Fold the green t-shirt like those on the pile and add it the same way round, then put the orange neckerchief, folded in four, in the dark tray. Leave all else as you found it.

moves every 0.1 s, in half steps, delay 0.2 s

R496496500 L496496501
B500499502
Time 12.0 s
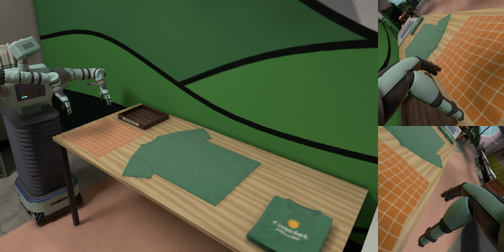C527 R315702684500600500569500428081t513490603i518589604m503590605e239641658 L358715752500600500431500572081t513510603i518411604m503411605e328690840

R498498501 B500495506
L497496499 B500490512
B500485519
B500480526
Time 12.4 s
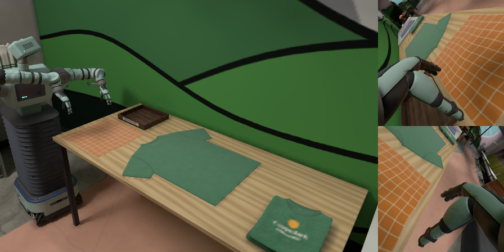C527 R316702685500600500570500429081t513490603i518589604m503590605e240641657 L358715754499600500430500572081t513510603i518411604m503411605e326690840

B500475531
R496496500 B501471537
B501467543
B501463548
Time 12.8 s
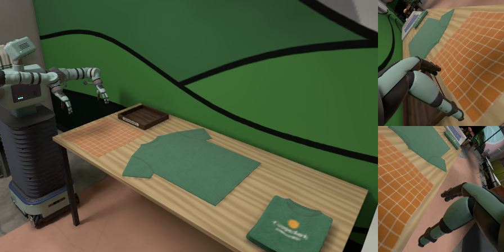C527 R314702687500600500577500436081t513490603i518589604m503590605e242641651 L349715760500600500423500564081t513510603i518411604m503411605e309689842

B502458553
B502455558
B502452562
B502448566
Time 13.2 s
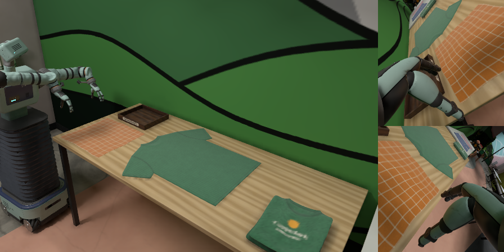C527 R313702690500600500585500447081t513490603i518589604m503590605e245641646 L338715767499600500415500553081t513510603i518411604m503411605e289689843

B502445569
B503443573
B504441576
B504439578
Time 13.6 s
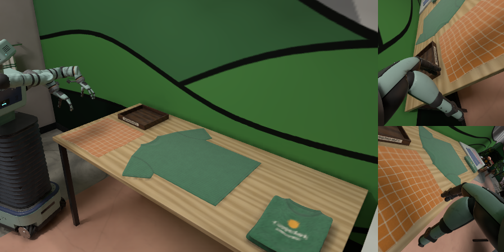C527 R309702694500600500595500469081t513490603i518589604m503590605e255641634 L315715775500600500405500531081t513510603i518411604m503411605e246689836

B504438580
B504437581
B504435582
B504435582
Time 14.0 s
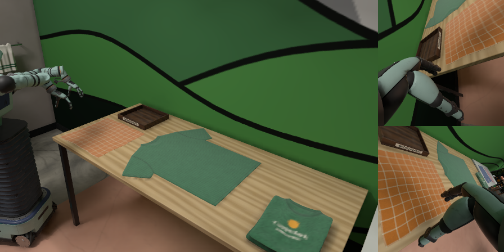C527 R305702698500600500600500494081t513490603i518589604m503590605e267641627 L290715777500600500400500506081t513510603i518411604m503411605e209690820

B504436583
B504436582
B504436581
B503438579
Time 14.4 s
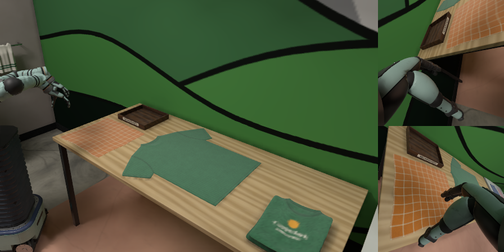C527 R300702699500600500599500516081t513490603i518589604m503590605e278641622 L268715773500600500401500484081t513510603i518411604m503411605e183690801

B503440577
B504442575
B503444572
B503446569
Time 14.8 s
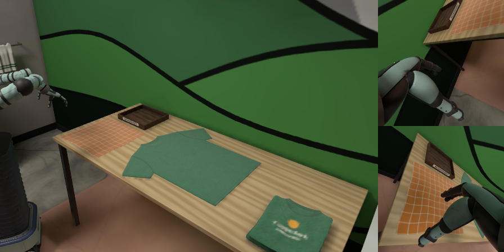C527 R295702700500600500592500540081t513490603i518589604m503590605e292641620 L246715764500600500408500460081t513510603i518411604m503411605e156690770

B503449565
B502453561
B502456556
B501460551
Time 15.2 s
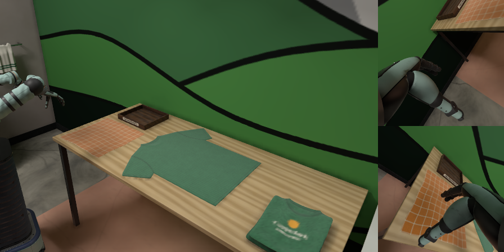C527 R290702700500600500580500560081t513490603i518589604m503590605e307641622 L227715751500600500420500440081t513510603i518411604m503411605e136690731

B501464546
B501468541
B501473535
B500477529
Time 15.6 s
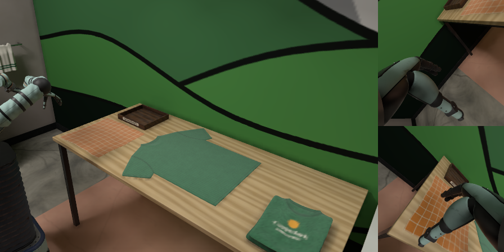C527 R287702699500600500571500570081t513490603i518589604m503590605e313641624 L218715741500600500429500430081t513510603i518411604m503411605e131690712

B500482523
B500487517
B500492510
B500496504
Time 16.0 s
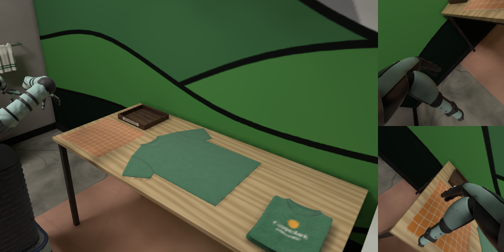C527 R285702699500600500565500576081t513490603i518589604m503590605e319641626 L212715734500600500435500424081t513510603i518411604m503411605e129690695

hold
hold
hold
hold
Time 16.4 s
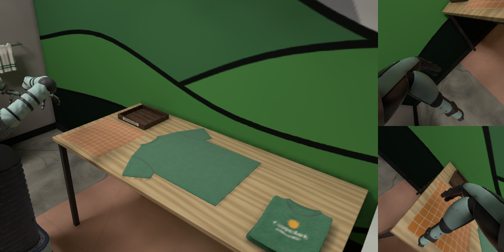C527 R285702699500600500564500577081t513490603i518589604m503590605e319641626 L212715734500600499436500423081t513510603i518411604m503411605e129690693

hold
B500498500
B500493500
B500488500
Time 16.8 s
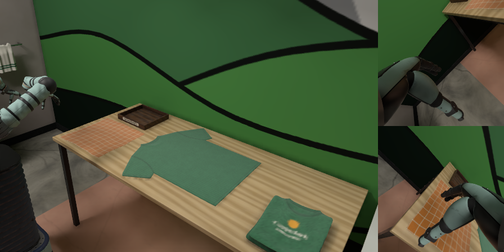C527 R285702699500600500564500577081t513490603i518589604m503590605e320641626 L212715734500600499436500423081t513510603i518411604m503411605e129690693

B500483500
B500478500
B500474500
B500469500
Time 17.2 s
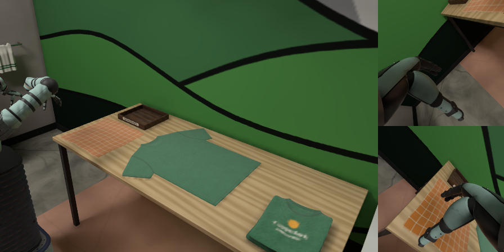C527 R290702694500600500564500577081t513490603i518589604m503590605e326641621 L218715729500600499436500423081t513510603i518411604m503411605e135689689

B500464500
B500460501
B500455501
B500451500
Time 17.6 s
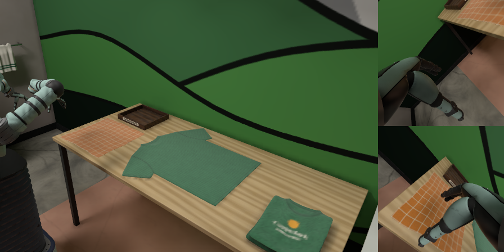C527 R300702685500600500564500577081t513490603i518589604m503590605e334641614 L228715721500600499436500423081t513510603i518411604m503411605e143689682

B500448500
B501445500
B501442500
B500438500
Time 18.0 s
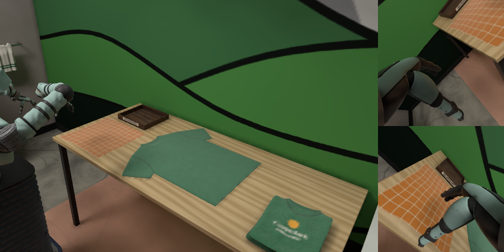C527 R320702669500600500564500577081t513490603i518589604m503590605e355641596 L247715704500600500436500423081t513510603i518411604m503411605e164689664

B500436500
B500434500
B500432500
B500429500
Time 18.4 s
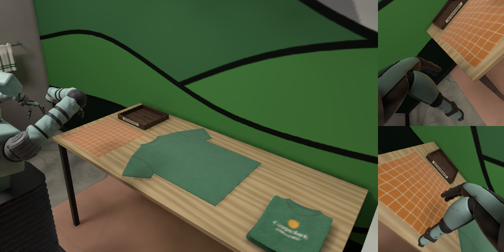C527 R342702651500600500564500577081t513490603i518589604m503590605e377641578 L269715686500600500436500423081t513510603i518411604m503411605e186689645

B500428500
B501428501
B501428501
B500427500
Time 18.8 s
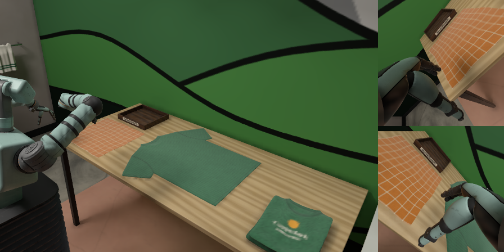C527 R363702633500600500564500577081t513490603i518589604m503590605e395641563 L291715668500600500436500423081t513510603i518411604m503411605e204689630

B500428500
B500428500
B500429500
B500431500
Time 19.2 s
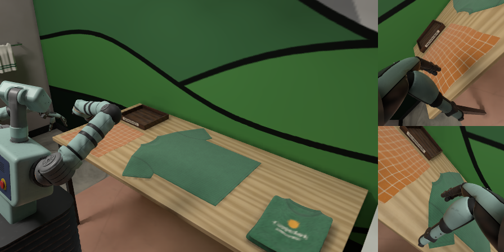C527 R388702612500600500564500577081t513490603i518589604m503590605e420641543 L316715647500600500436500423081t513510603i518411604m503411605e229690609

B500432500
B500434501
B501436501
B501438500
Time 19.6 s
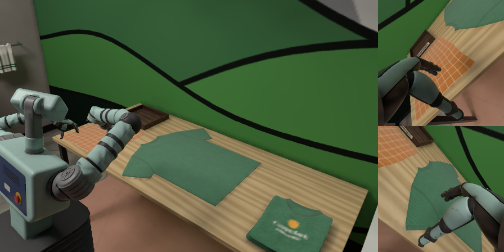C527 R412702593500600500564500577081t513490603i518589604m503590605e444641523 L340715628500600500436500423081t513510603i518411604m503411605e253690589

B500441500
B500445500
B500449500
B500452500
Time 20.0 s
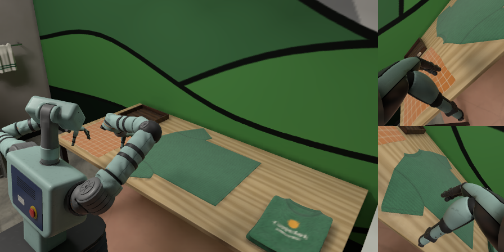C527 R436702573500600500564500577081t513490603i518589604m503590605e470641501 L363715608500600500436500423081t513510603i518411604m503411605e279690567

B500456500
B500460500
B500464500
B500469500
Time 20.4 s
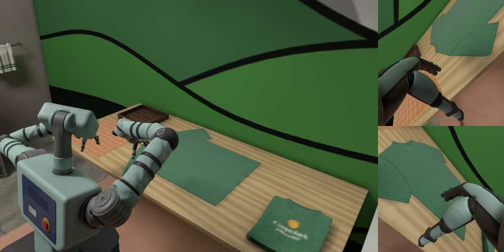C527 R451702561500600500564500577081t513490603i518589604m503590605e486641489 L378715595500600500436500423081t513510603i518411604m503411605e295690555

B500474500
B500479501
B500483501
B500488500
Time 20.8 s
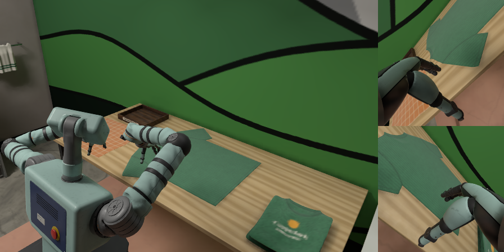C527 R460702553500600500564500577081t513490603i518589604m503590605e493641482 L387715588500600500436500423081t513510603i518411604m503411605e303690548

B500494500
hold
hold
hold
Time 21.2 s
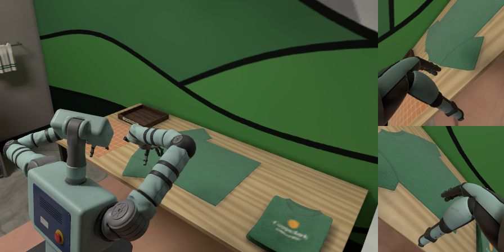C527 R463702551500600500564500577081t513490603i518589604m503590605e498641479 L390715585500600500436500423081t513510603i518411604m503411605e307690545

hold
hold
hold
hold
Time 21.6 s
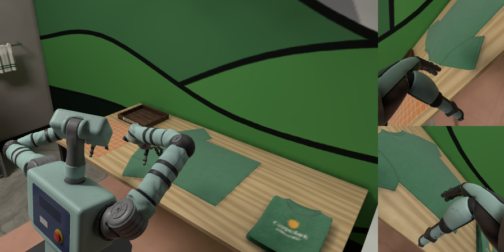C527 R462702551500600500564500577081t513490603i518589604m503590605e498641479 L390715586500600499436500423081t513510603i518411604m503411605e307690545

hold
R519500493t500501501i500499501m500498500 L509502501t500499500i500501500m500502500
R538502487t500507501i500493501m500493500 L520506503t500493501i500507501m500507500
R552504484t500511501i500488501m500488500 L527508504t500489501i500512501m500512500
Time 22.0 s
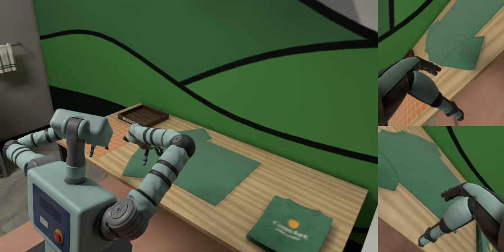C527 R464702551500600500564500577081t513490603i518589604m503589605e499641478 L390716586500600499436500423081t513510603i518411604m503411605e307689545

R560504483t500514501i500490500m500488500 L530510506t500485501i500514501m500512500
R566504481t500512500i500494499m500488500 L533512509t500488500i500512500m500512500
R569506480t500510500i500493499m500493500 L534516510t500496500i500502500m500501500
R574508480t500505500i500497500m500495500 L536516510t501483498i500510499m500507499
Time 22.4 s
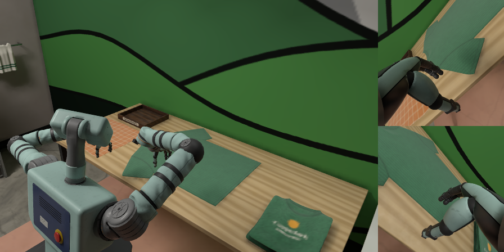C527 R477703547500600500564500577058t513504605i518575606m503575605e507643471 L397719588500600499436499423057t513495605i518427606m503425605e312686550

R577506479t500503500i500496500m500496500 L539516511t500496500i500503500m500504500
R579506478t500503500i500499500m500499500 L542516509m500505500
R580506480t500511499i500493500m500497500 L542518509
R582508479t500500499i500501500m500499500 L540518510
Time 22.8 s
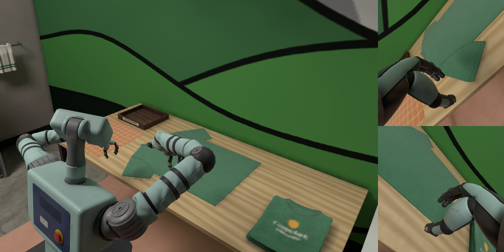C527 R494706543500600500564500577048t513510605i518571606m503570605e516645461 L406724591500600499436499423044t513488604i518432605m504430605e319689557

R579508478t500497500i500499500 L540516510
R575506477 L540516508
R571504479 L538514509
R566506481 L533514509
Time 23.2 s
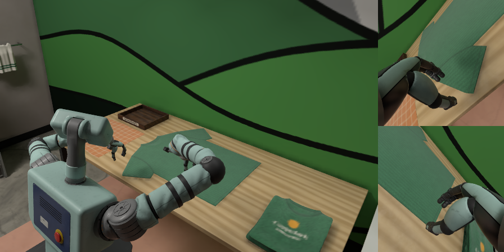C527 R510708540500600500564500577045t513511604i518569606m504569605e521648454 L414728594500600499436499423046t513490605i518431606m504431605e326694560

R560506483 L531512507502498499500
R553504486 L526510505
R542502488 L521508505
R522500491 L511502502
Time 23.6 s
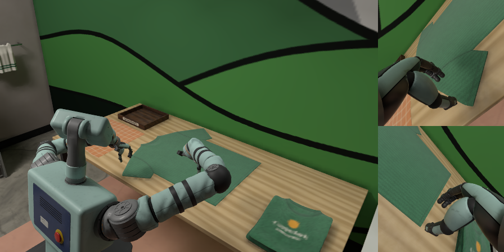C527 R526710536500600500564500577046t513510604i518569606m504569605e526651445 L422732596500600500437499422046t513490605i518431606m504431605e335701564

hold
hold
hold
hold
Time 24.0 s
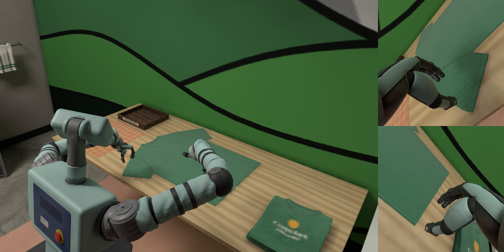C527 R529710535500600500564500577046t513510604i518569606m504569605e527652444 L424732596500600500437500422046t513490605i518431606m504431605e337702564

hold
R500496496
R500494496 L499494496
hold
hold
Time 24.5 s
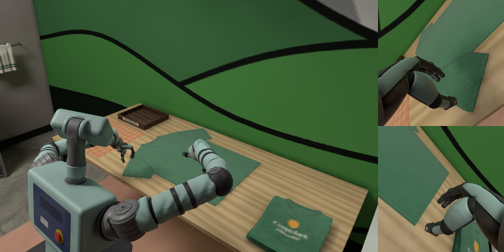C527 R529710535500600500564500577046t513510604i518569606m504569605e527652444 L424732596500600500437500422046t513490605i518431606m504431605e337702564

hold
R508510505 L503504501
R520524512 L505510502
R525532516 L506514504e512522498
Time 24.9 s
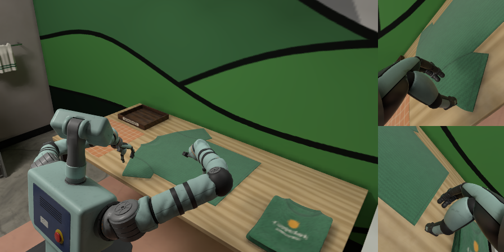C527 R529711535500600500564500577046t513510604i518569606m504569605e527652444 L424733597500600500437500422046t513490605i518431606m504431605e337702564

R529538519 L507518506
R529544519 L508520505
R528548517 L508522505
R527552515 L506524504
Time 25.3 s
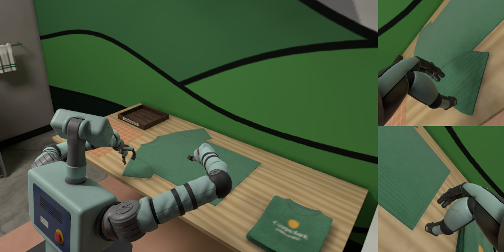C527 R535718539500600499564501577046t513510604i518569606m504569605e527657448 L425737598500600500437500422046t513490605i518431606m504431605e339706563

R522554513 L503524503
R516556509 L503526501
R513558506 L500526500
R508556503502498499500 L499524498
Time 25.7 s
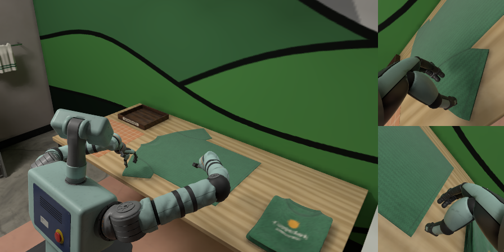C527 R541733543500600499564501577046t513510604i518569606m504569605e527667453 L427744599500600500437500423046t513490605i518431606m504431605e340710562

R502554499 L501524497
R499552496 L501524497
R499548496 L499522496
R499542498 L499516496
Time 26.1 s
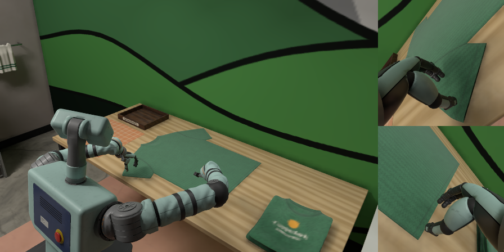C527 R542746544500600500563500578046t513510604i518569606m504569605e527675456 L427750600500600500437500422046t513490605i518431606m504431605e341713561

R499534498 L499512498
R499518496 L499506498
hold
hold
